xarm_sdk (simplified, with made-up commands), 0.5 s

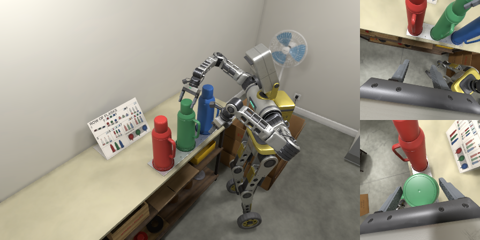R 505 -130 1178, 42 35 -84, 65 -76 0, 94. L 406 244 1280, 26 -32 -91, -77 -64 1, 55. Base. Camera 688 1135 2106, -9 -76 -64, -99 11 0
right.set_servo_cartesian([505.2, -130.2, 1178.2, -179.9, -33.2, 40.1])
right.set_gripper_position(729)
left.set_servo_cartesian([405.9, 243.6, 1279.7, 179.6, -24.7, -50.1])
left.set_gripper_position(424)
base.move(0.0, 0.0, 0.0)

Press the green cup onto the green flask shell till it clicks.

right.set_servo_cartesian([505.1, -130.1, 1174.6, -179.8, -33.2, 40.1])
right.set_gripper_position(454)
left.set_servo_cartesian([405.6, 243.8, 1279.5, 179.6, -24.7, -50.1])
base.move(0.0, 0.1, 0.0)
